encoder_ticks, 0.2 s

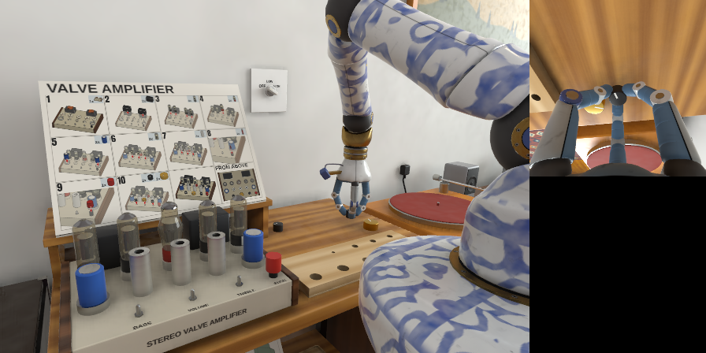R joints -11 54 -44 97 48 49 -18, 541 -171 835, 0 -1 -100, 80 -61 0, 18, tips 0 -17 145, 15 7 145, -15 9 146. Torso joints 547. Base. Camera -84 456 1151, 84 -48 -25, -49 -87 1
1927,2659,1548,3153,2598,2601,1848,18,0,-17,145,15,7,145,-15,9,146,547,0,0,2048

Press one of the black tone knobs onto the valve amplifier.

1885,2604,1532,3208,2572,2597,1842,3,0,5,132,-14,-8,124,13,-8,124,547,0,0,2048
